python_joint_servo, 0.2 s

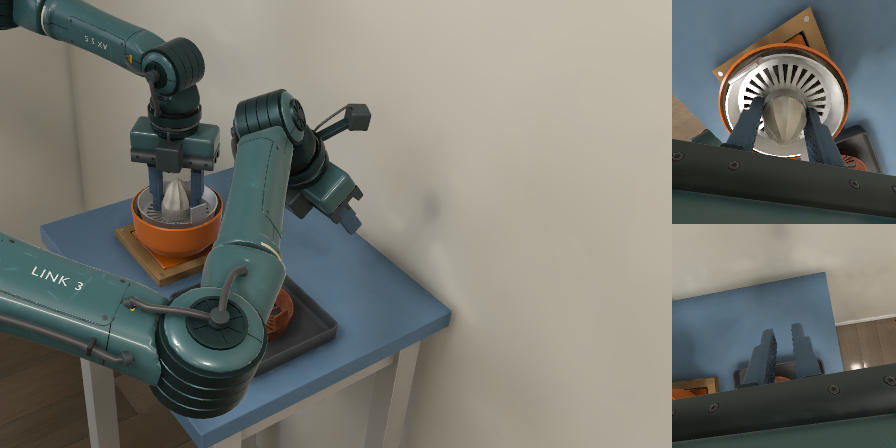R joints 67 47 -65 102 -131 77 48, 586 -227 153, 59 1 -81, 4 -100 2, 18. L joints 82 13 -90 82 -98 87 -63, 476 2 79, 0 0 -100, 74 -68 0, 43. Torso joints 426. Base. Camera 9 -870 755, 54 61 -58, 79 -61 9
right.servo_j([1.168, 0.821, -1.129, 1.782, -2.287, 1.347, 0.835])
right.gripper.move(0.018)
left.servo_j([1.426, 0.221, -1.577, 1.435, -1.705, 1.511, -1.094])
left.gripper.move(0.043)
torso.move(0.426)
base.move(0.000, 0.000, 0.000)

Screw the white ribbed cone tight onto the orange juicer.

right.servo_j([1.168, 0.819, -1.129, 1.779, -2.287, 1.347, 0.835])
left.servo_j([1.437, 0.223, -1.596, 1.430, -1.690, 1.496, -1.588])
left.gripper.move(0.033)
